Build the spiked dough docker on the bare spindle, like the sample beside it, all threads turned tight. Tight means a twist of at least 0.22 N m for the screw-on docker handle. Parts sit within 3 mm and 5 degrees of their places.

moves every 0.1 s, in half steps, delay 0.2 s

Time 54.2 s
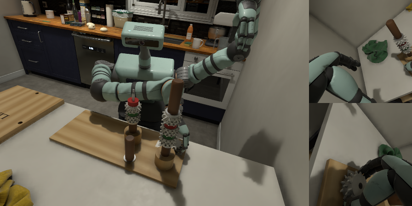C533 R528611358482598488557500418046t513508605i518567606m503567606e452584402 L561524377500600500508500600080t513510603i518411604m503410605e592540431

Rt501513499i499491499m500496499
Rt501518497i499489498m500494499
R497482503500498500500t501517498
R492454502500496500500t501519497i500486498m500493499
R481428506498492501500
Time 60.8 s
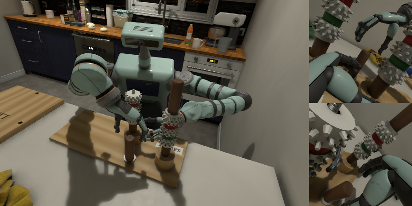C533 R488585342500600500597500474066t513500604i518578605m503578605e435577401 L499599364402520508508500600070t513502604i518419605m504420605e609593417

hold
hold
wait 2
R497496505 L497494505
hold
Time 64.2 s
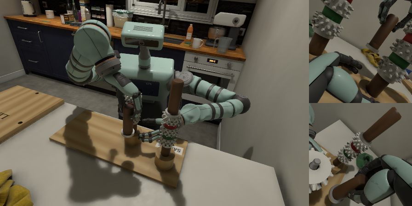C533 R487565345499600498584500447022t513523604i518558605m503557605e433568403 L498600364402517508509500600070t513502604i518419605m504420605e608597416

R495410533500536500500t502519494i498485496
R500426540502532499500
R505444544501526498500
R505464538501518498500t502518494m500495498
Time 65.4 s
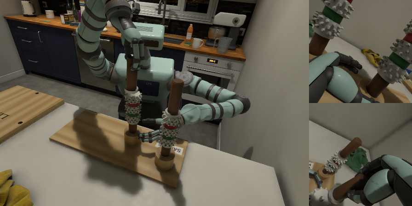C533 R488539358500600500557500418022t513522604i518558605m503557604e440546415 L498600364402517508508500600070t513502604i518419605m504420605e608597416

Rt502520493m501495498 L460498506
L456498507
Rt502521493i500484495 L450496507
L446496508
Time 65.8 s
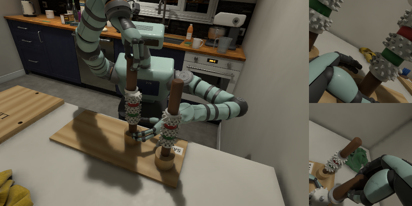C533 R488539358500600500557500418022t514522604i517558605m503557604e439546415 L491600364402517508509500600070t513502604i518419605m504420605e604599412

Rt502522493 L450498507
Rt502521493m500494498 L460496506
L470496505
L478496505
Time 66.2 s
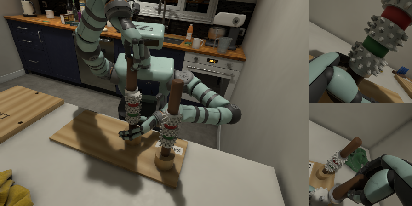C533 R488539358500600500557500418022t513522604i518558605m503557604e439546415 L480600365402517509509500600070t513502604i518419605m504420605e595605405

hold
Rt502520493i499485495m501495498
hold
hold
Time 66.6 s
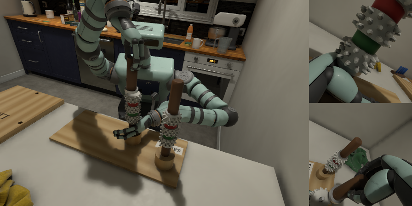C533 R488539358500600500557500418022t513522604i518558605m503557604e439546415 L477599366402517508509500600070t513502604i518419605m504420605e591606402

Li500512500m500513500
Li501517501m499513501
Li502515501m499514500
Li501517498m500516496
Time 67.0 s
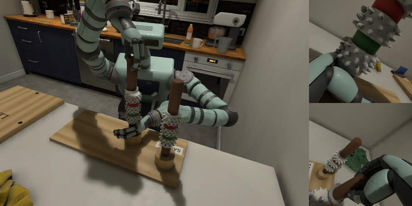C533 R488539358500600500557500418022t513522604i519557605m504557604e439546415 L477599366402517508509500600060t513502604i518429606m503429606e591607402

Li500517497m501516495
Li499516496m501515494
Li499515494m501514493
Li498515493m501513492
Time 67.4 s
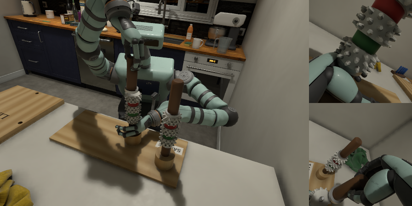C533 R488539358500600500557500418022t513522604i519557605m504557604e439546415 L477599366402517508509500600043t513502604i519448604m503446602e591607402

Li498514492m500512491
Li498513491m500511490
Li499509492m500510489
Li499505494m500509489
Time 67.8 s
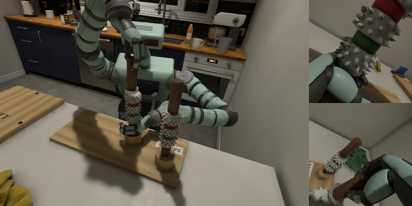C533 R488539358500600500557500418022t513522604i519557605m504557604e439546415 L477599366402517508509500600025t513502604i517466595m504462591e591607402

Li500502495m500508488
Li500502495m500507488
Li500501495m500504490
Li500501495m500501492
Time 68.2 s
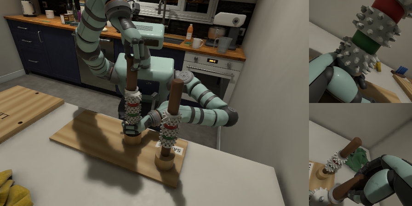C533 R488539358500600500557500418022t513522604i519557605m504557604e439546415 L477599366402517508509500600016t513502605i516474587m504474577e591607402

Li500501495m500499494
Li500501495m500498495
Li500501495m501498495
Li500500495m501498495
Li500500495m501498495
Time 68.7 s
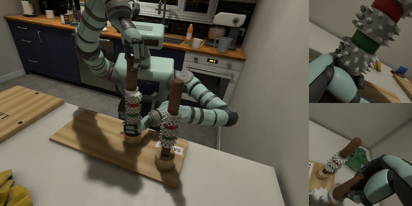C533 R488539358500600500557500418022t513522604i519557605m504557604e439546415 L477599366402517508509500600014t513502604i516475579m504475566e591607402

Li500499496m500498495
Rt503520493i498484495 L499496502i499499495
Li499499495
Li500499495
Li500499495
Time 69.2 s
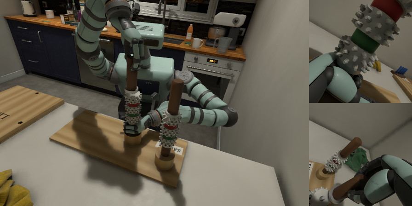C533 R488539358500600500557500418022t513522604i519557605m504557604e439546415 L476600366402517508508500600015t513502604i516475571m505474563e591607402

hold
Lt497501500i501499495
Lt496493500
Lt498482501i502498495
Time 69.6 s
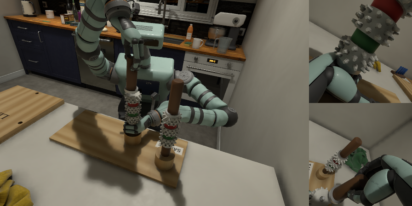C533 R488539358500600500557500418022t514522604i518558605m504557604e439546415 L476599366402517508508500600016t513502604i515473565m505474563e591607402

Lt501472502
Lt503472499
Lt505469493
Lt505468488
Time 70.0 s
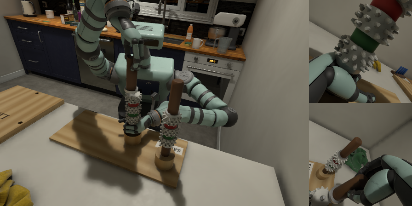C533 R488539358500600500557500418022t514522604i518558605m504557604e439546415 L476600366402517508508500600000t511483606i517472563m505474563e591607402

Lt505470486
Lt504473484
Lt504475482
Lt504477481
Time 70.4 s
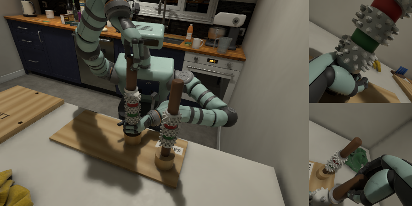C533 R488539358500600500557500418022t514522604i518558605m504557604e439546415 L476599366402517508508500600000t516458599i517470564m504472564e591607402

Lt504478481
hold
hold
R498498513501500498500
R494500527502500493500
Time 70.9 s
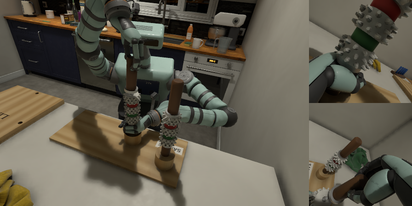C533 R488539358500600500557500418022t514522604i518558605m504557604e439546415 L476600366402517508508500600000t516450592i518468563m505473563e591607402

R492502528502500493500
R494504521503500495500
R498504513 Li499502497
R500504506 Lt505481484
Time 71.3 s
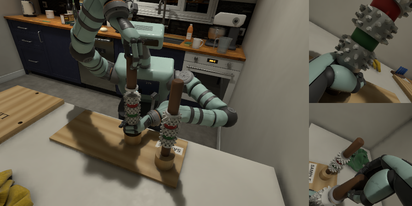C533 R487539362503600501557499418022t514522604i518558605m504557604e433548414 L476600366402517508508500600000t516450591i518468563m505473563e591607402

R501502502
hold
Lt505481484
Lt506481483i500502498
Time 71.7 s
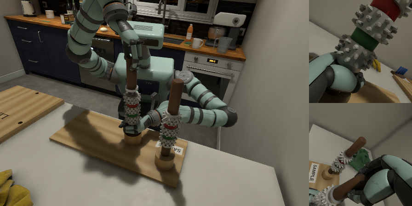C533 R487541363504600502557499418022t514522604i518558605m504557604e431549413 L476599366402517508508500600000t516450591i518468564m505473563e591607402

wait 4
R501498504
hold
hold
R500496500
R500498500
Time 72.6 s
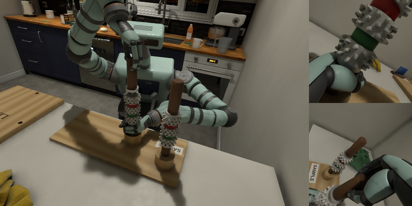C533 R487541363504600502557499418022t514522604i518558605m504557604e431549413 L476600366402516508508500600000t517449590i519468564m505473563e591607402

R501500502
R499502502
R499506502
R499508502
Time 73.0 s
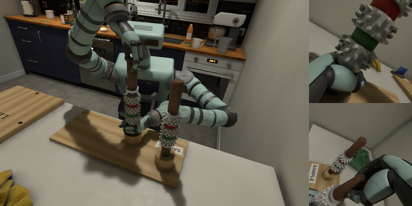C533 R487541363504600502557499418022t514522604i518558605m504557604e431550413 L476600366402516508508500600000t518449590i519468564m505473563e591607402

R501508502
R501508504
hold
hold
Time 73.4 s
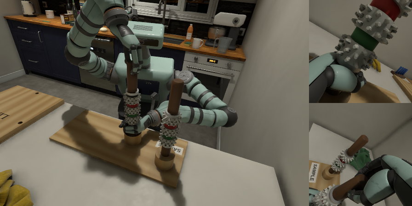C533 R487544363504600502557499418022t514522604i518557605m504557604e430551412 L476600366402517508508500600000t518449590i519468564m505473563e591607402

hold
R499500502500522500500t502521493
R499500502500548500500
R501498502502574501500
R502500501503596503500
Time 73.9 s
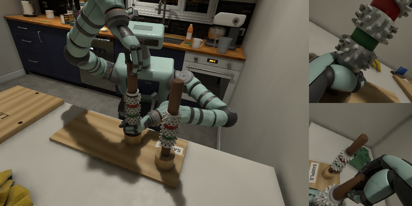C533 R487544363504600502552499414022t513522604i518557605m504557604e429551412 L476600366402516508508500600000t518449590i519468564m505473563e591608402

R502500501501606504500
R501500502501604504500
R501500502501586504500
R501498502499560502500
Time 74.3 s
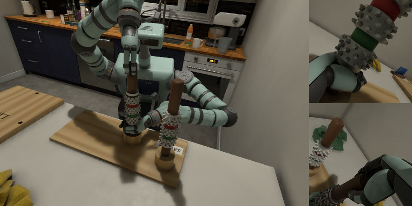C533 R487544363504600501487502401022t512522604i518557605m504557604e437541419 L476600366402516508508500600000t518449590i519468564m505473562e591608402

R499498502499532502500
hold
hold
R497500503498498499500t503516495i499487496m500495499
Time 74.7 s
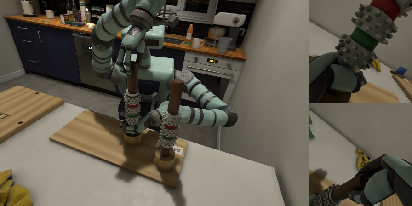C533 R488544363502600501443502418022t512522604i518557605m504557604e452538425 L476600366402516508508500600000t518449590i519468564m505473562e591607402

R497500503499490498500t501506499i500496499m500498500
R499502502500468500500t500499500i500501500m500501500
R499504502500446500500i500501500m500502500
R497504503499424498500t499499500i500502500m500502500e424536456
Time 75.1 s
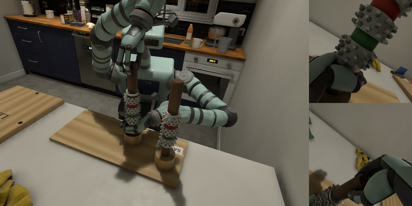C533 R487544363503600500446502416023t513522604i518558605m503557604e450537425 L476600366402516508508500600000t518449590i519468564m505473562e591607402

R497502503499408496500t499498500i500502500m500502500
R497502503499400496500t499494500i500505500m500505500
R499502502499398498500t500494500i500504500m500505500
R499502502499398498500t500496500
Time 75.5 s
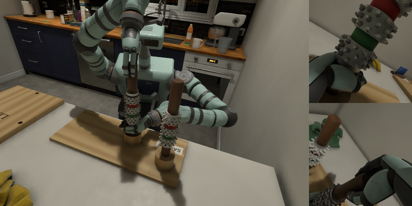C533 R488545363503600501498501400028t513519604i518560605m503560605e434544417 L476600366402516508508500600000t518449590i519468564m505473562e591608402

R501504502499400498500m500501501
R498504501499400498500
R499504502499404498500
R501504502498424499500
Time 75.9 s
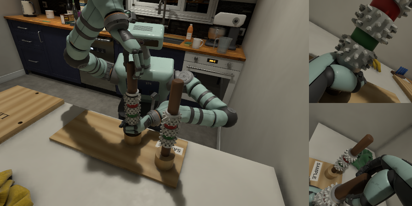C533 R487546363503600502569500428037t512514604i518564605m503564605e430554410 L476600366402516508508500600000t518449590i519468564m505473562e591608402

R501502502498446499500
R499500504498470501500
hold
hold
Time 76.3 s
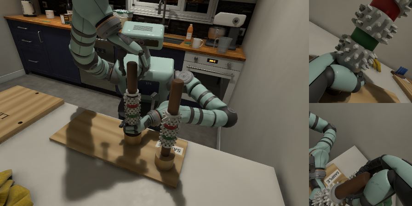C533 R487547362503600503598498479037t512514604i518564605m503564605e439554410 L476600366402516508508500600000t518449590i519468564m505473562e591608402

R499498504
hold
Rt500505500i500495500m500495500
hold
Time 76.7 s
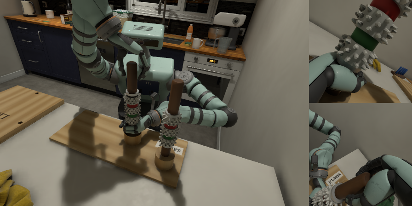C533 R488547362502600503599498483037t512514604i518564605m503564605e441553411 L476600366402516508508500600000t518449590i519468564m505473562e591608402

Rt500505500i500495500m500494500
Rt500504500i500495500m500495500
Rt500504500
Rm500499499
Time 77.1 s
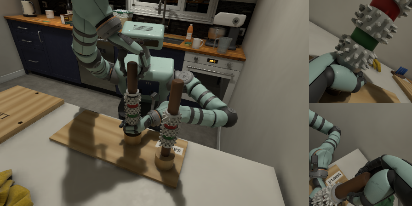C533 R488547362502600503599499483027t512519604i518559605m503558606e441553411 L476600366402516508508500600000t518449590i519468564m505473562e591608402

Rt501511497i499493498m500497498
Rt502519494i499488496m500495497
R497498505500512500500t502519494
R497498505500532500500t502520494i499486496m501493498
R497498503501558502500
R499496502503584503500
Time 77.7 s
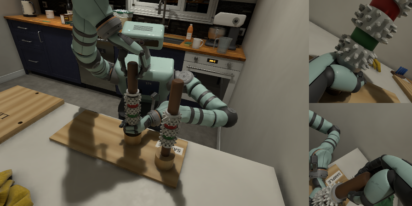C533 R488547362502600503598499479023t512521604i518557605m503556604e439554410 L476599366402516508508500600000t518449590i519468564m505473562e591608402

R499498504503600503500t503519494i499487496
R499498504501604504500t503517495i499488496m500494498
R501498502501604504500t503516496i499489497m500495499
R501498502501604502500t503515496i500490497
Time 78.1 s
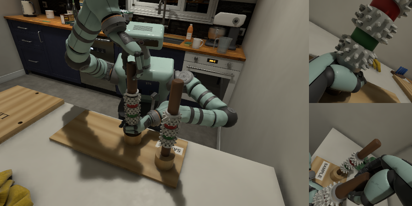C533 R487547363501600503569502428022t512521604i518557605m504556605e430554410 L476600366402516508508500600000t518449590i519468564m505473562e591608402

R501498502501604504500t503514497i500491498
R501500502501606504500t503513497m500496499
R501498502501592504500i499492498
R499498502501570502500t503512497
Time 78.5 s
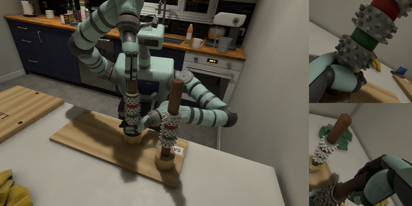C533 R487547362501600504496504400023t512521604i518556605m503556605e435543418 L476600366402516508508500600000t518449590i519468564m505473562e591608402

R499498502499544502500i499493498m500497499
R499498504498518501500t503511497
Rt503512497
R497498503t503513497i499491498m500496499
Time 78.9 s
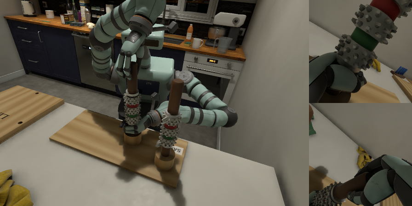C533 R487547362501600504443503418023t512520604i518557605m503556605e451538424 L476600366402516508508500600000t518449590i519468564m505473562e591607402

Rt503516496i499490497
R499498504500498500500t501508499i500495499m500498500
R499498504500494500500t500499500i501500500m501500500
R499498502500480500500i500501500m500501500
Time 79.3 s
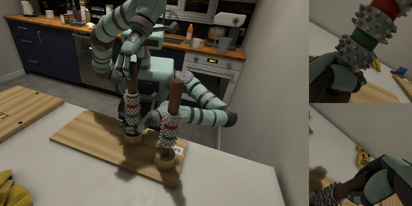C533 R487547362501600503443503418023t512521604i518557605m503556605e451538424 L476600366402516508508500600000t518449590i519468564m505473562e591608402

R499498502499458498500t500499500i500502500m500502500e450516473
R497498503499434496500t500498500i500502500m500503500
R497498503499414496500t500498500i500503500m500503500
R499498502499404496500t500495500i500505500m500506500
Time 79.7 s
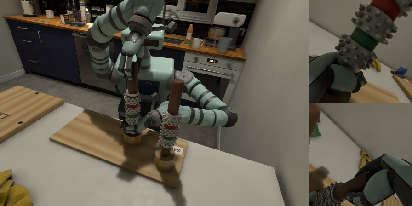C533 R488547362501600503458503409027t512518604i519558606m503557606e445539422 L476600366402516508508500600000t518449590i519468564m505473562e591608402

R499498502501400496500t500497500i499504500
R499496502501400496500
R499496502498400494500
R501498504499400496500
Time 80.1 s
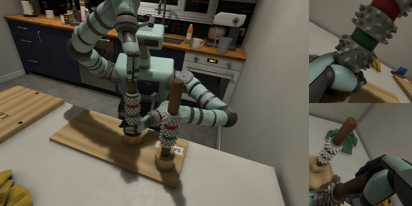C533 R487547362501600503527503404036t512515604i518563606m503563606e431548414 L476600366402516508508500600000t518449590i519468564m505473562e591608402

R501500504499400496500
R501500502499412496500
R499500502499432498500
R499498504500458500500
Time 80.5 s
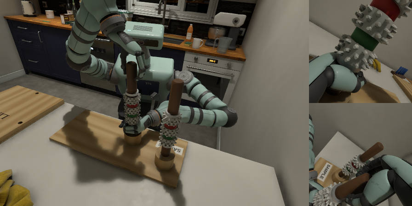C533 R487547363502600503587500450037t512515604i518564606m503564606e433555409 L476600366402516508508500600000t518449590i519468564m505473562e591608402

hold
R500498506498498501500
hold
hold
